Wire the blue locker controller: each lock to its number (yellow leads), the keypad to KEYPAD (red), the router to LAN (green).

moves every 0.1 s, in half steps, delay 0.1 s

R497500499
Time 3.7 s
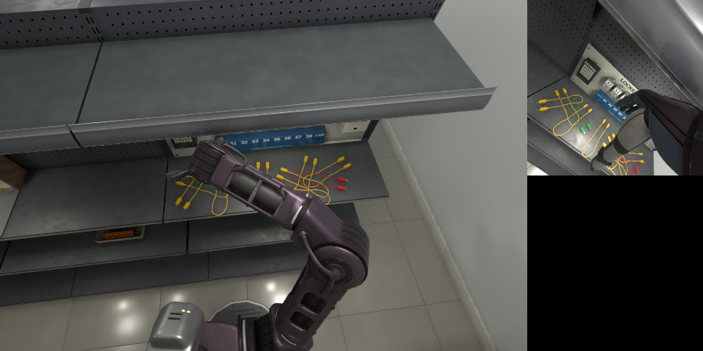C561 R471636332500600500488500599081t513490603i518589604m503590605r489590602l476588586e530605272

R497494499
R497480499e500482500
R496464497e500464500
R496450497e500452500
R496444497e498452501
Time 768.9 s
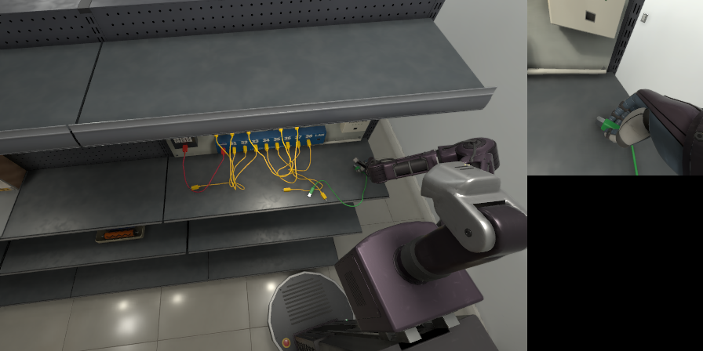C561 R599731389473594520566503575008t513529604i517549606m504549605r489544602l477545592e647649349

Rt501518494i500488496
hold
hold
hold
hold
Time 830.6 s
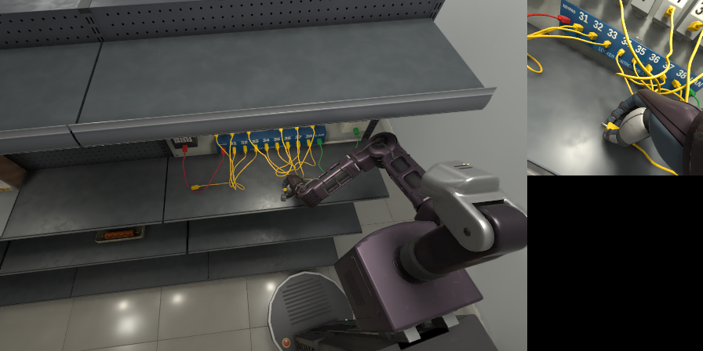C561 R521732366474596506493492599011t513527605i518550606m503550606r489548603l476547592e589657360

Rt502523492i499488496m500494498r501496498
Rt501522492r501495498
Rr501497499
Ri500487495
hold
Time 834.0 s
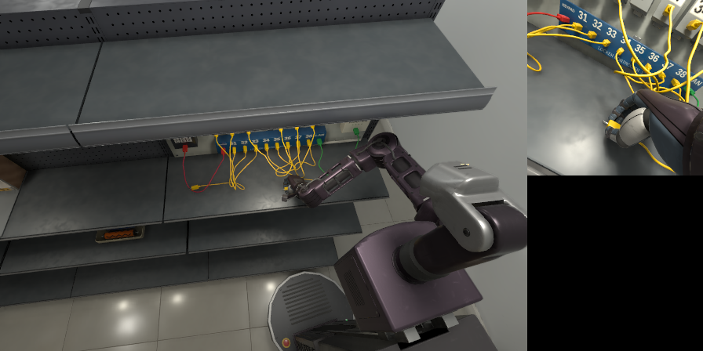C561 R522732366474596506493492599010t513532603i518554605m503554604r490554602l477552591e590657360

Rt500502499i500497499m501499500r499501500l500503501
Rt500493501i500502500m500502501r499503500l500506500
Rt499490502i500504501m500503501l500507500
Rt499490502r500504501
Rt500494501i500502500m500503501
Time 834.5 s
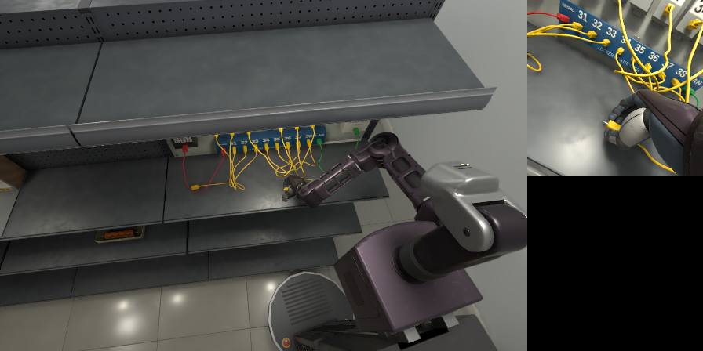C561 R522732366474596506493492599018t513525604i518556605m503555605r490555601l477558592e590658360

Rr500503501
Rt500496500r500503501
Rm500502500r499503501
Rr499503501
R504504498
R509504500t499498501m500499500r499504501
R511504499t499503500i500496500m500495500r500496500l500495500
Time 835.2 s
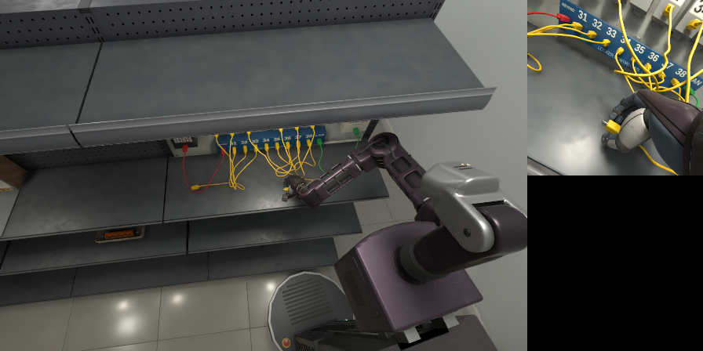C561 R522732366474596506493492599024t513521604i518557605m503558605r490557602l477559592e590658360

Rt499504500
Rt499505500i500496500m500495500l500495500
R501504497t500504500i500495500m500495500r500495500l500495500
Rt500504500m500495500l500495500
Rt500504500i500495500m500495500r500495500l500495500
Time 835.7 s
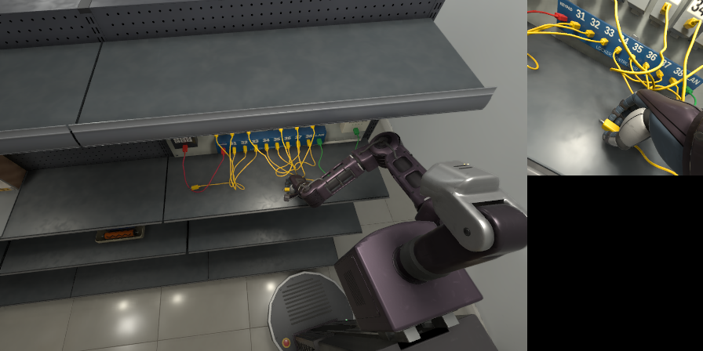C561 R524732366474596506493492599014t513525605i518552605m503551605r490553602l477552592e591657360

R500504496t499500500i499500500m500495500r500495500l500495500
Rt500502500i500498500m500499500r500493500l500496500
Rt501510497i500494498m500497499r500493500l500496500
Rt501517495i500491497m500496498r500495500
Rt502521493i499489496m500494498
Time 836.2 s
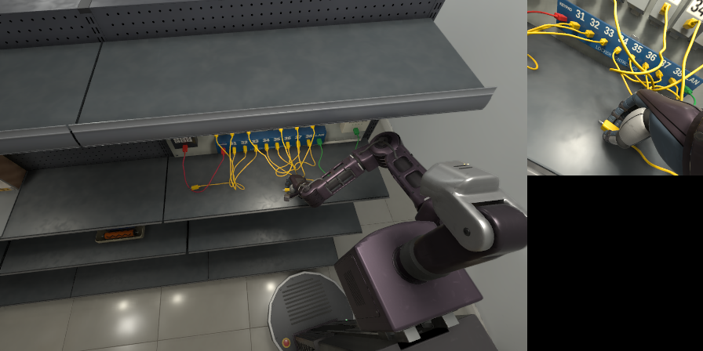C561 R524732366474596506493492599010t513527605i518550606m503549606r490545602l477546592e591657361

hold
hold
Ri499488496m501494497r500498500l500499500
hold
hold
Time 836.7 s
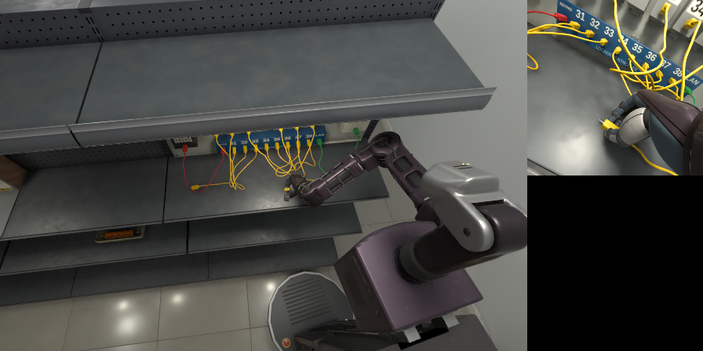C561 R524732366474596506493492599009t513528605i517550606m503549606r490544602l477545592e591657360

hold
hold
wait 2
R501502493t502522491i500487495m500493497r500498499
R501498488
R501496484i500486495
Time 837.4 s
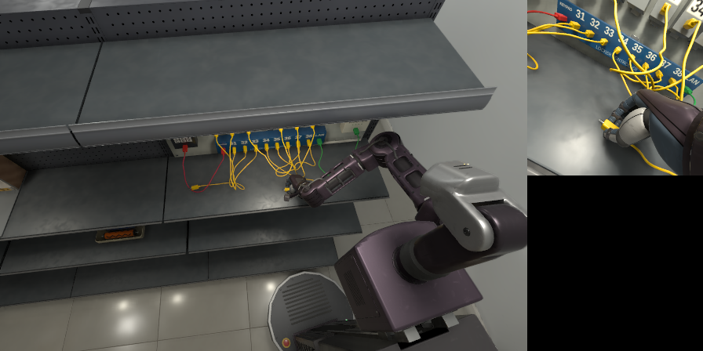C561 R524732366474596506493492599008t514528605i517550606m503548605r489543602l477544592e591657361

R501492481t501516494i500490496m500495498
R505486470498500501500l500499500e498496501
R509480461496500505500i500489496m500494498e509492504
R516478458486498516500e537494506
R525480462475498531500e573498505
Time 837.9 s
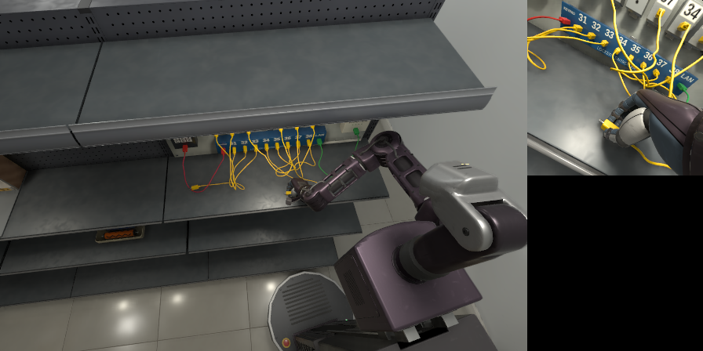C561 R525729361473596504493494600009t514528605i518550606m503548606r489543602l477543592e592657361

R531482473463502542500t501518494e606506499
R535480482456506545500e629522485
R536468488455514539500t501520493i498488496m501494497e622514479
R537454490456520532500t501522491i498487495m501493497e600494480
R533436490460530519500t501520493i499488496m501494497e565468491
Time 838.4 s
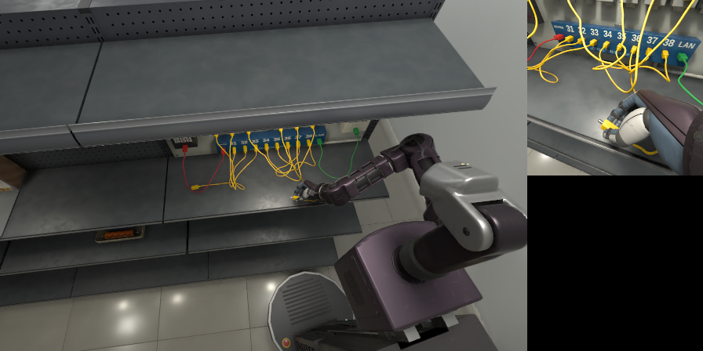C561 R532723354444580479495522597009t514528605i518550606m503548606r489543602l477543592e617659359

R531424491463536506500t501518493i500489496e542452498
R536416495463540494500t501518494e531436504
R541416501464540487500t501520493i499488496
R549422515462540484500t501522491i499487495m500493497
R553434529459540485500t502523491i499486495
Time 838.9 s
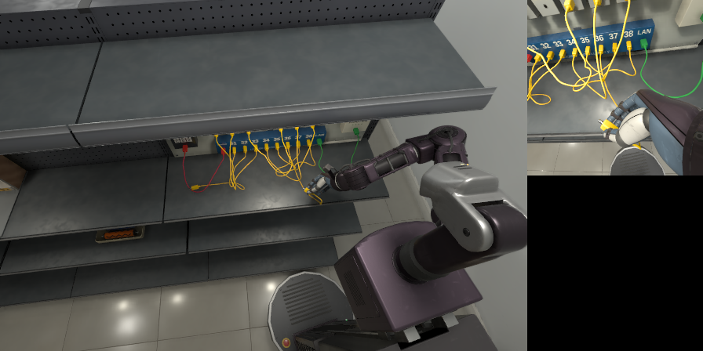C561 R541704353432569474522553582009t514527605i518550606m503548606r489543602l477543592e629647359

R559450544455538492500
R555464550458532497500
R537478537471520501500
R515490515488508499500t501522492i498487495
Rt501518494i498489496m501494498
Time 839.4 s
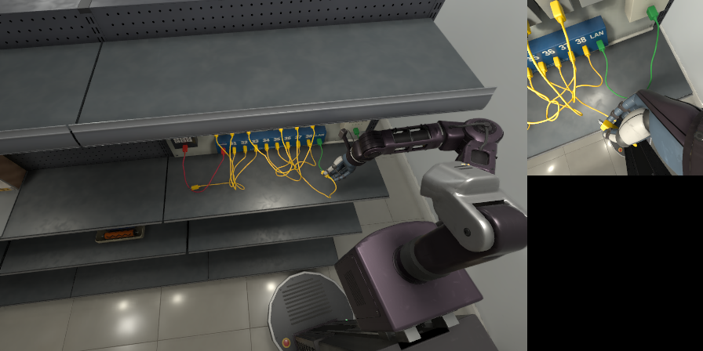C561 R555692362428563472545574550008t514528605i519549606m503548606r489543602l477543592e641636354

R494500497
hold
hold
R525498530485514506500
R547496561468526512500
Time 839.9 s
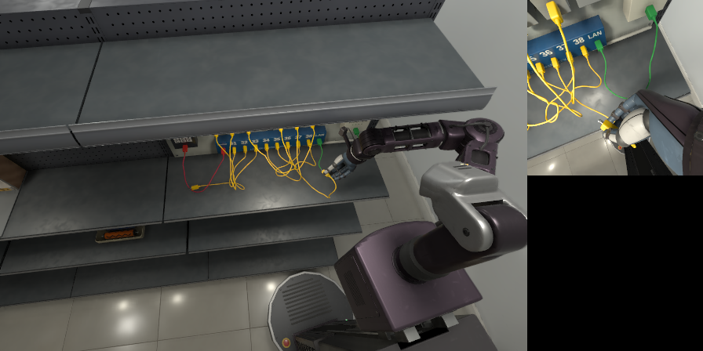C561 R555692363428563471546574549009t514527605i517549606m504548606r489543602l477543592e642636353

R556496581464532521500
R548498579468532526500t501520493i500488496m500493497e533514476
R533498573476534528500t501522492i500487495e526514480
R519494567483538532500t502524490i499486494m500492496e520516483
R505490558491540534500l500499500e519518484
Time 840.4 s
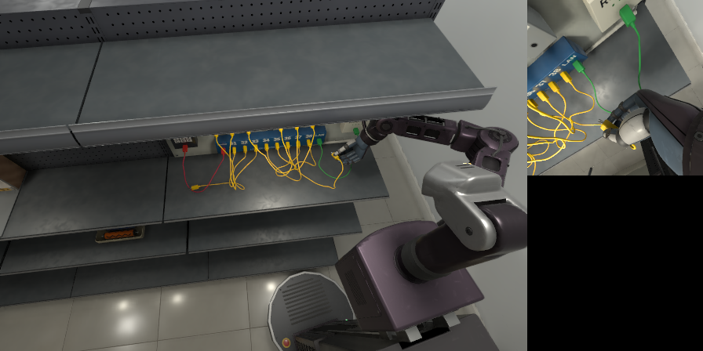C561 R565691381412542478539590516009t514528605i518549606m503548606r489543602l477543592e649639349

R497486551495540534500e517518485
R490484541500538531500e512512489
R485484532500532527500
R486486521501524520500
R489490513500516513500t500517494i501488496m501494497
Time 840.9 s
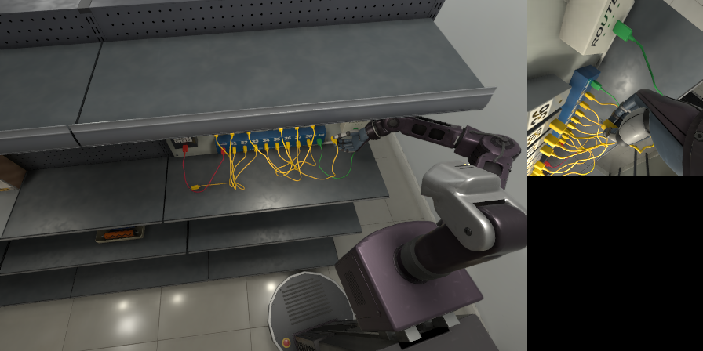C561 R564686395401514509514599502008t514528605i516550606m503548606r489542602l477542592e652643346

R492494506500510509500
hold
hold
hold
hold
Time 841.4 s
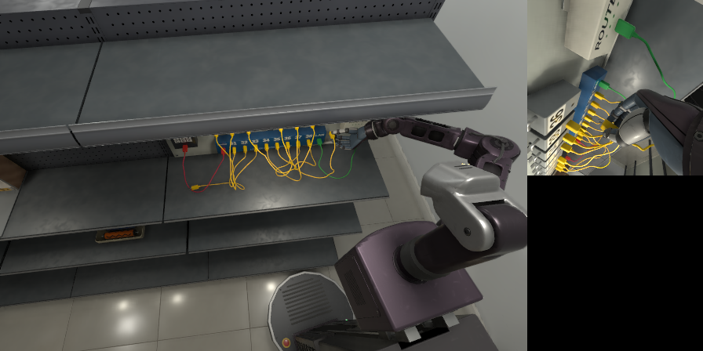C561 R563685397401508515509600501009t514527605i519549606m504548606r489543602l477542592e652644346

R496500513506500499500
R493500531512500501500
R493502538512500501500
R493500535510500502500
R496500531
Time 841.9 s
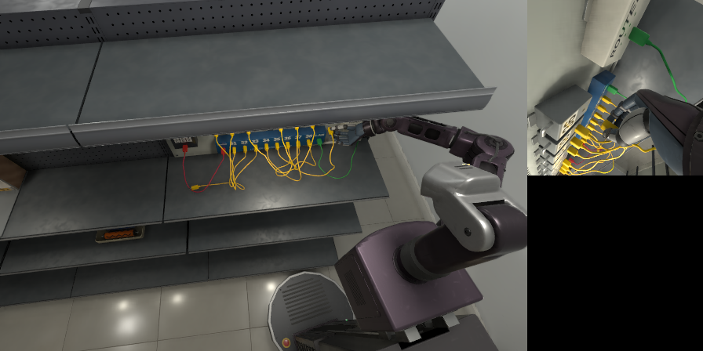C561 R562686404401507515508599509009t514527605i519549606m504548606r489543602l477542592e649645348

R495498525
R496498518
R497500511
R497500506
R498498505
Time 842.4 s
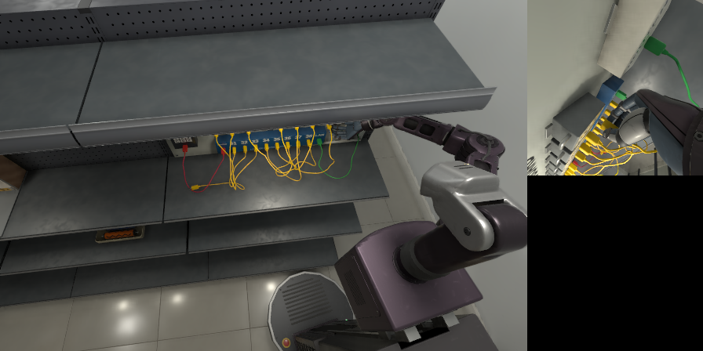C561 R562686409401506515508599509009t514527605i519549606m504548606r489543602l477542592e647646350

R497498504
R497498504
hold
R497498504
Rt501520493i498488496m500493497
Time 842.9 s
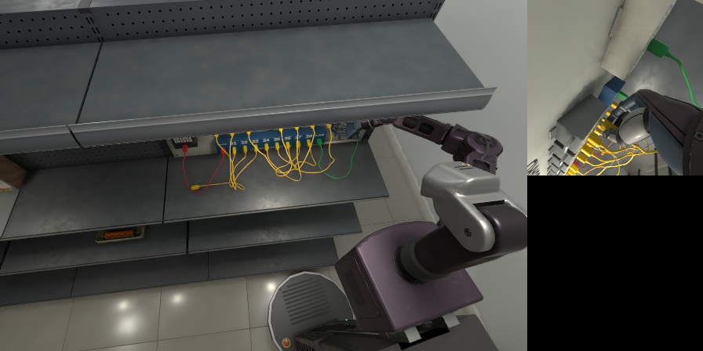C561 R562686410401506515508599510009t514527605i519549606m504548606r489543602l477542592e646647350

R497500504t501522492i498487495
Rt502524491i498486495m500492497
hold
hold
R496500505t504533484i500480492m501489495r501497499
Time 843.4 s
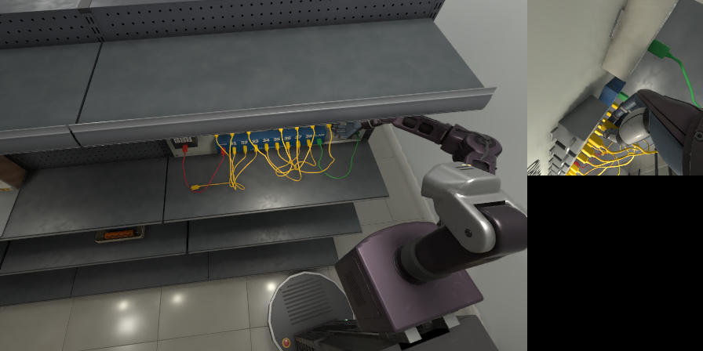C561 R562686411401506515508599510008t513527605i517549606m503548606r489543602l477542592e645647350

R495500507t505538479i500477489m501488494r501496498
R496500509t505539478m501487494
R497500511i501477489
R495500512i500476489l500499500
R494500514
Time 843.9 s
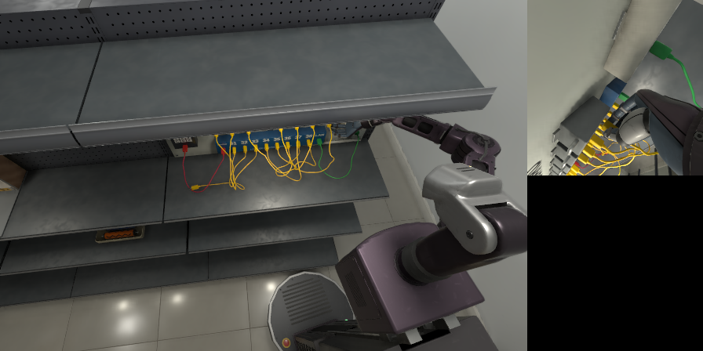C561 R562685412401506515508599510007t512528605i516549606m500547606r490542601l477542592e644647351

Rt506540478m504487494
hold
hold
hold
Rt505540477i499475488m502486493l500499500
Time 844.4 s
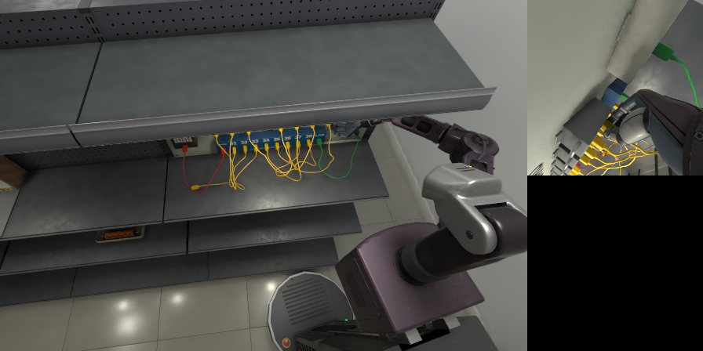C561 R562686412401506515508599510007t513528605i517549607m502548607r490543602l477541592e644647351

R495498507
R494498510
R493496513
R492496515
hold
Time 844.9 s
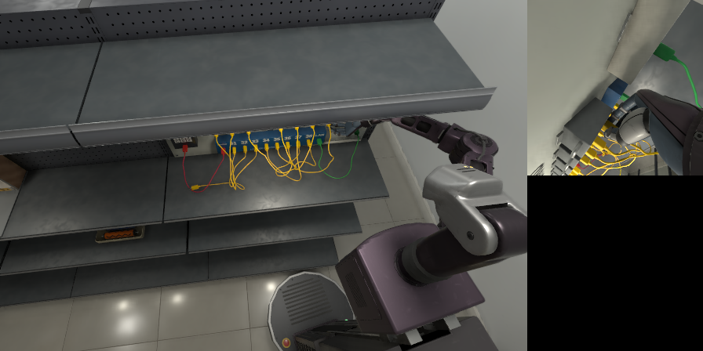C561 R561685413401507515508599509007t512529605i517549607m500547606r489543602l477540592e643647352

R492496515
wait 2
R491494518
R493492522
hold
R492492520
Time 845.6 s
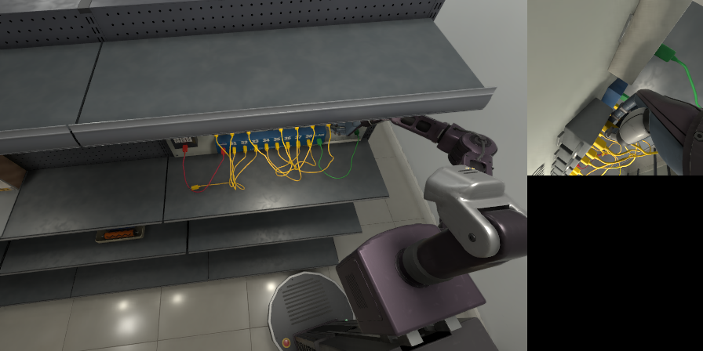C561 R562685413401507514508599509007t511529605i517550607m500548607r489543602l477540592e642648352

hold
hold
R491490523
R491490525
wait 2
R493492517
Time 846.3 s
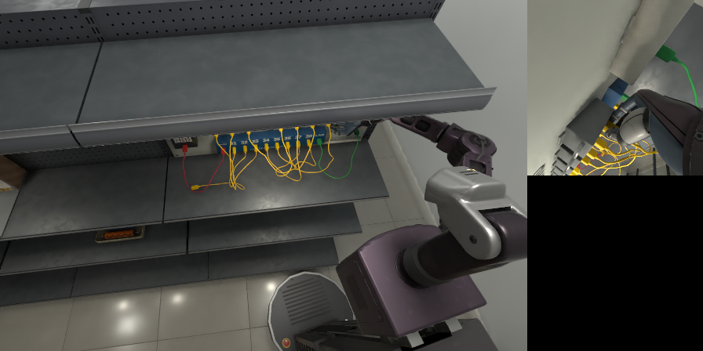C561 R561685413401507514509599509007t510529605i517550607m500549607r489544602l477540592e642648353

R493496508t507538479r501495498
R495498503t506529486i500481492m504489494r501500499l499504501
R496498497t503508496i501497497m503500497r500504499l498511501
R497498499503502501500t501493500i500507499m503509499r500513500l500518500
Rt499491499i497509498m501510499r500511500
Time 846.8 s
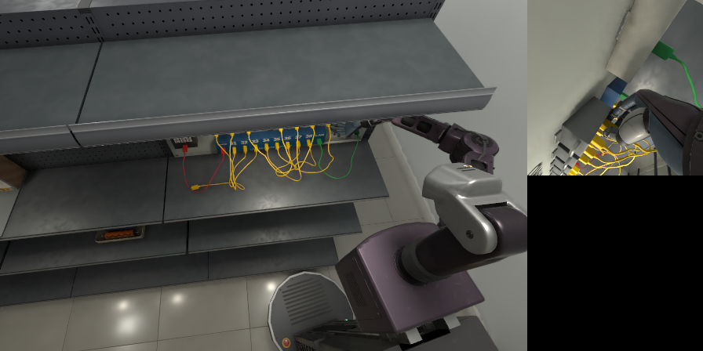C561 R561685412401506515508599509011t513528604i519552606m502551605r489548601l476550593e644647351

Rt499490500i498508499m501509499r500510501
Rt500494500i498507499m501504499l501505500
R498498496t500499500i499506500m501500500
R500498496
R507498492i501500501
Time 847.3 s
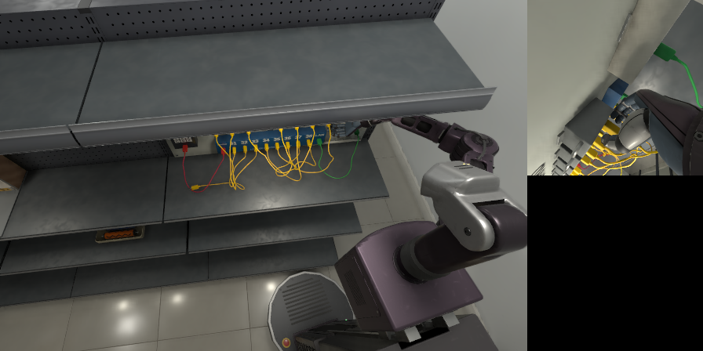C561 R561685413401506516508599510027t513520604i517561604m504559605r489558602l477560592e644647351

R518498486i501497501
R531496477
R539494471
R535494468
R525492469
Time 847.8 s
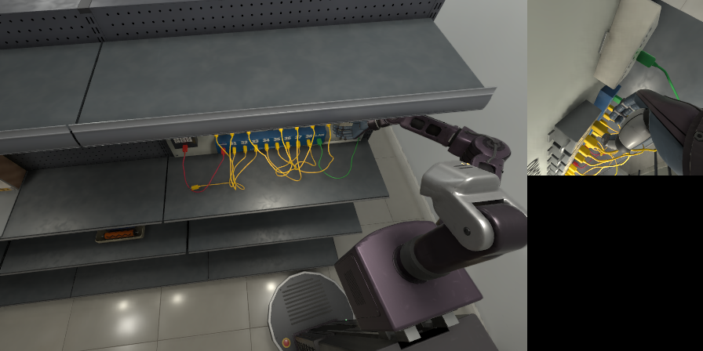C561 R569685408401506516508599510025t513520604i518558605m504558605r489558602l477560592e651646346

R511494478
R502496487
hold
hold
hold
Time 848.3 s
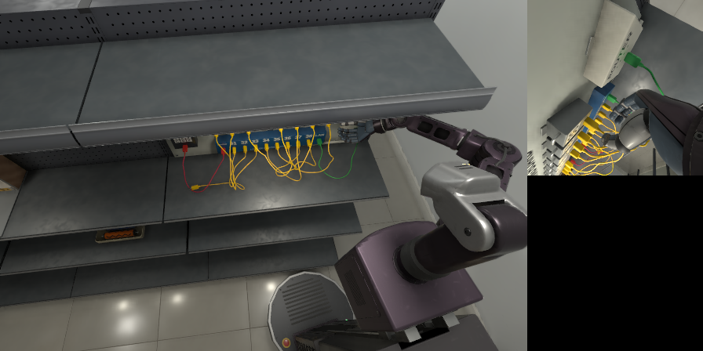C561 R571684405401506516508599510025t513520604i518558605m504558605r489558602l477560592e654646344

R506496490503496496500i500499500l499499500
R518494482507492492500t500504500i500497500m500499500
R532492470514486484500t500499500i500499500m499500500
R542490460518480479500t500500501e533474469
R555488449525472474500t500499500i500501500
R566488441529468469500
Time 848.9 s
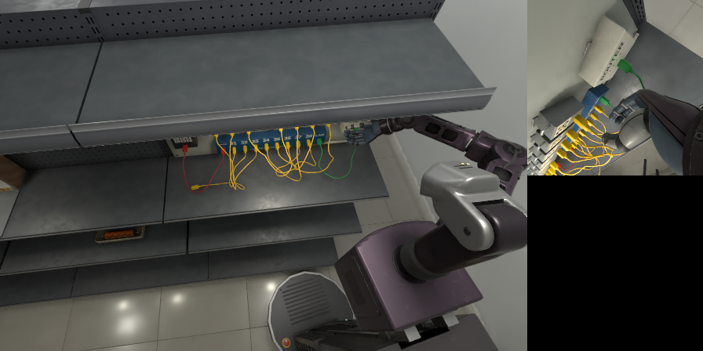C561 R579683399402517506517596522024t513521605i518557605m503558605r489558602l476560592e661641338

R571488438530466466500
R571490438529466465500
R572494443529466465500
R572498447530466466500
R573502451530464466500
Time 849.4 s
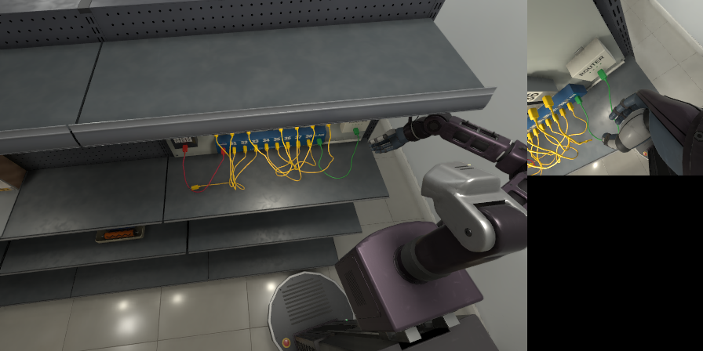C561 R598682384412546486533578553024t513521604i518557605m503558605r489558602l476560592e671637322

R574508452529464465500
R575514454531466464500
R577518458532466466500
R578522459530466466500
R578526464530466466500
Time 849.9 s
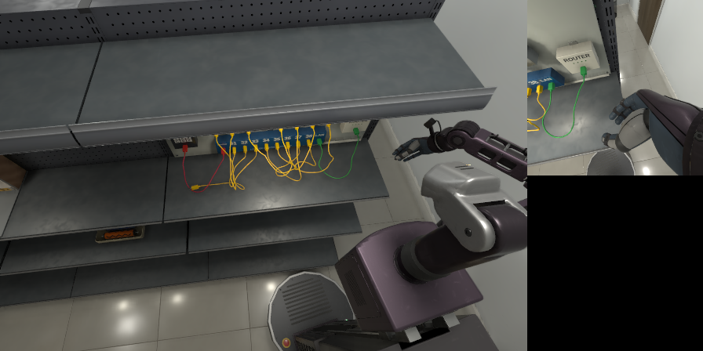C561 R618686372436574480532550581024t513521604i518557605m503558605r489558602l476560592e678635304

R579528466529466465500
R580532467529466465500
R581534469531464464500e505494427
R581536469530466466500
R572532474527470470500
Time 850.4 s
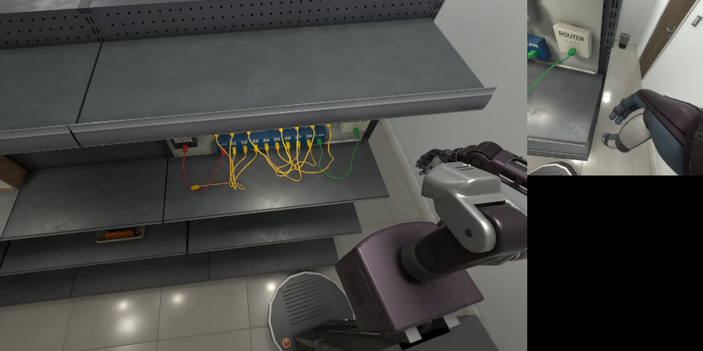C561 R638693365463592486517522596024t513521604i518557605m503558605r489558602l476560592e680633289

R562530477522474473500
R546522485518480479500
R531516491512486485500
R516508496
R504504498
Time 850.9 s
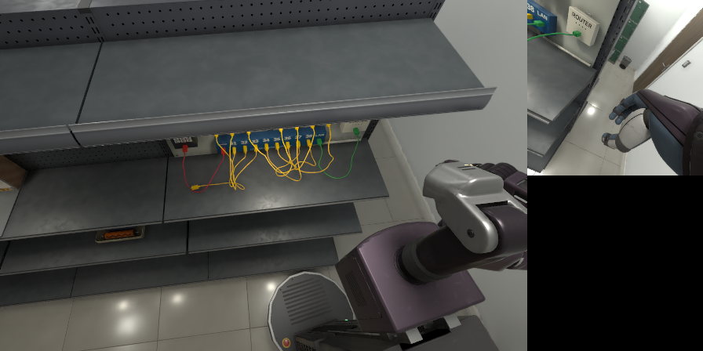C561 R654700360485599499499501600024t513521604i518557605m503558605r489558602l476560592e679631278

R496500500500500500500
R496500500
hold
hold
B500501500
B501505500
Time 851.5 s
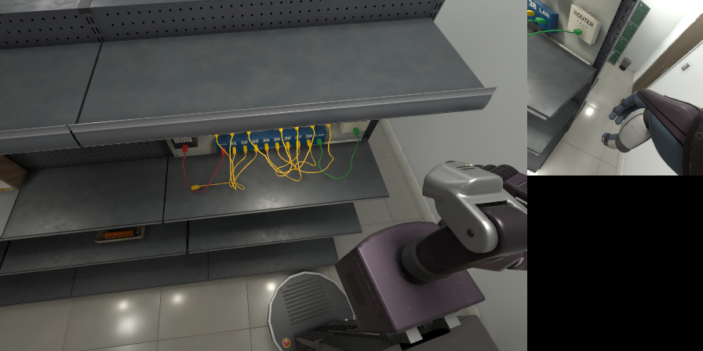C561 R655701360486599499498500600024t513521604i518557605m503558605r489558602l476560592e679631278

B502511500
B503518500
B504524500
B505529500
B506535500
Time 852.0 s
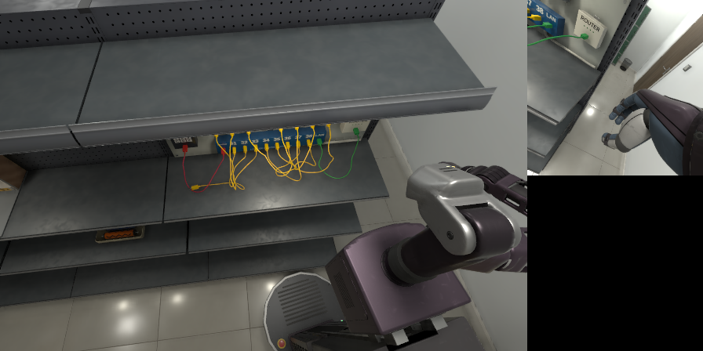C561 R645701359486599499498500600024t513521604i518557605m503558605r489558602l476560592e669631277

B507540500
B508545500
B509550500
B510554500
B511559500
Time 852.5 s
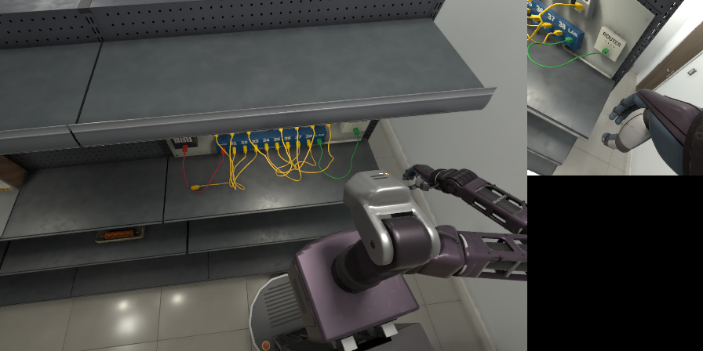C561 R623701356486599499498500600024t513521604i518557605m503558605r489558602l476560592e650631275

B511562500
B511566501
B512567501
B513570500
R496500502 B513573500
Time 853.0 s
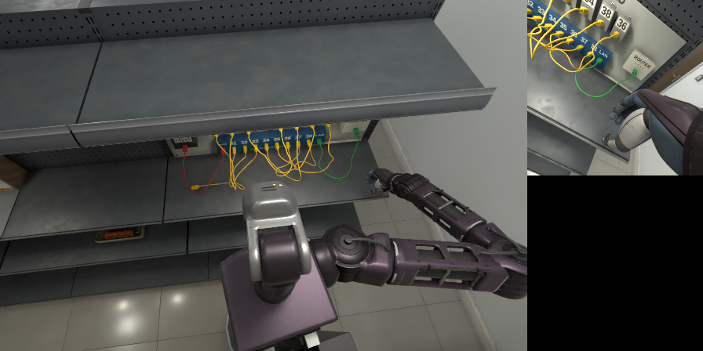C561 R585701352486599499498500600024t513521604i518557605m503558605r489558602l476560592e609631270

B513574500
B513574500
B513574500
B513574500
B513574500
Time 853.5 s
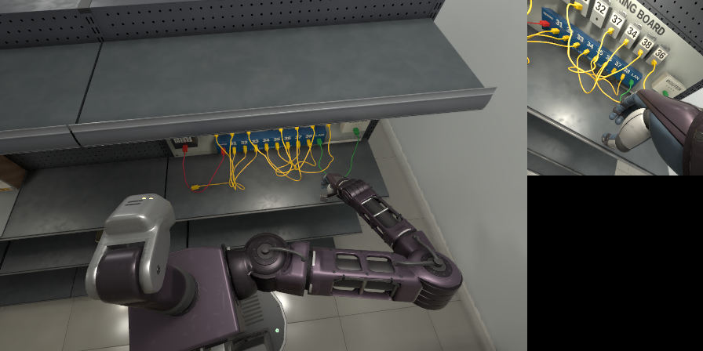C561 R545701347486599499498500600024t513521604i518557605m503558605r489558602l476560592e569631266

B513573500
B513571501
B513569500
B512567500
B511564500
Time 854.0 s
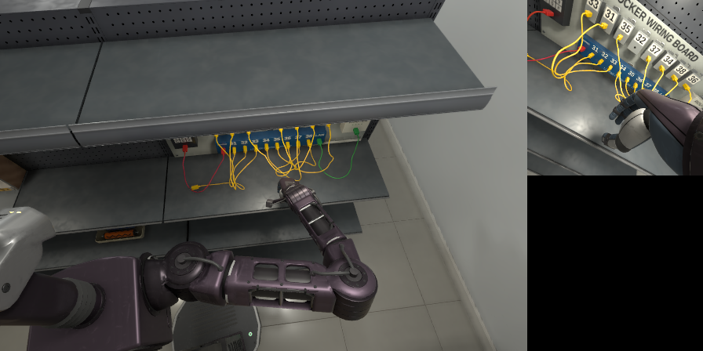C561 R510701344486599499498500600024t513521604i518557605m503558605r489558602l476560592e539631262

B510561500
B510556500
B509552500
B509547500
B508542500
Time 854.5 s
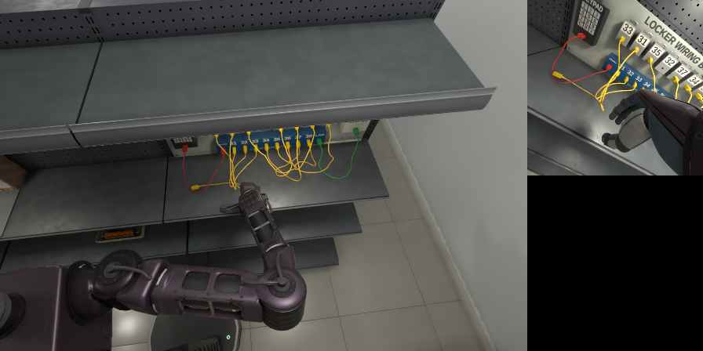C561 R480701340486599499498500600024t513521604i518557605m503558605r489558602l476560592e507631259

B507537500
B505532501
B504526500
B503520500
B503514500
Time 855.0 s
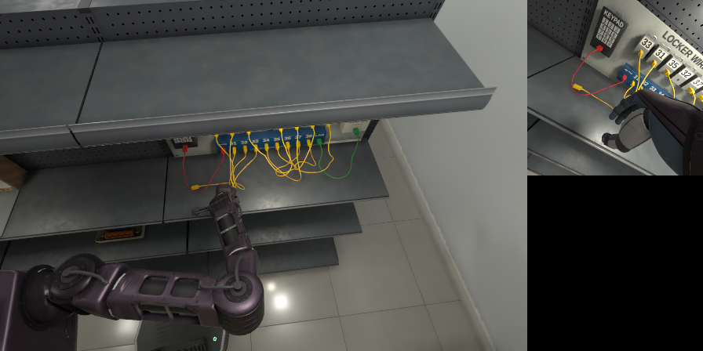C561 R461701338486599499498500600024t513521604i518557605m503558605r489558602l476560592e486631256

B502508500
hold
hold
hold
hold
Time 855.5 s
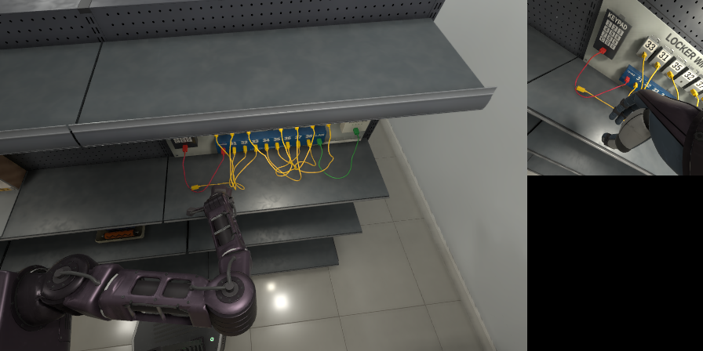C561 R460701338486599499498500600024t513521604i518557605m503558605r489558602l476560592e484631256

hold
hold
hold
hold
R495512503500500496500t500502500i500497500m500497500r500497500l500497500
